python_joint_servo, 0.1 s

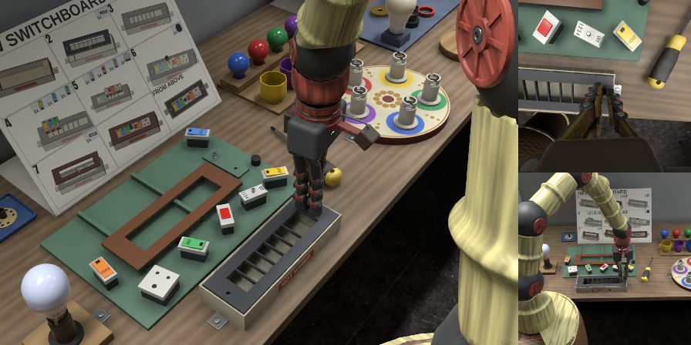R joints 36 18 41 95 0 26 -48, 443 -297 840, 0 0 -100, 20 -98 0, 7. Torso joints 248. Camera 27 243 1533, 51 -52 -68, -72 -69 -1
arm.servo_j([0.626, 0.320, 0.711, 1.650, 0.007, 0.456, -0.836])
arm.gripper.move(0.007)
torso.move(0.248)

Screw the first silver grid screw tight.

arm.servo_j([0.631, 0.326, 0.709, 1.645, 0.007, 0.458, -0.335])
arm.gripper.move(0.005)
